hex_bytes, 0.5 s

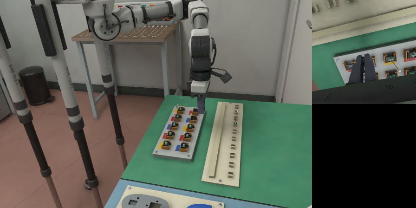R 117 489 793, 1 100 0, -29 0 -96, 5. Base. Camera 1346, -4 50 87, 100 8 0

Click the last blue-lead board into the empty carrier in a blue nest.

6EC85C821800800800FFF800800800
